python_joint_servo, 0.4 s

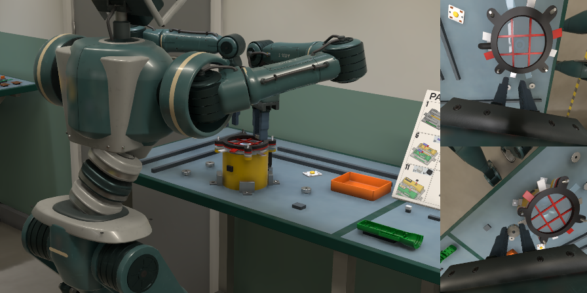R joints 107 41 -101 119 -79 84 -77, 378 -131 166, 1 0 -100, 45 89 0, 24. L joints 97 18 -92 93 97 -90 148, 444 21 160, 0 1 -100, -96 29 0, 22. Torso joints 356. Base. Camera -1089 -1207 659, 74 61 -28, 64 -77 1
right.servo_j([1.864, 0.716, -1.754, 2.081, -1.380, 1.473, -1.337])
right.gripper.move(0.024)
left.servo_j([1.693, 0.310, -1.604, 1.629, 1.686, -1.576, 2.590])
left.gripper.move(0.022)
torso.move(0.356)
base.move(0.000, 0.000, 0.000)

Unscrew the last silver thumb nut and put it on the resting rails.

right.servo_j([1.906, 0.760, -1.813, 2.082, -1.366, 1.441, -0.650])
right.gripper.move(0.015)
left.servo_j([1.692, 0.313, -1.605, 1.631, 1.684, -1.574, 2.589])
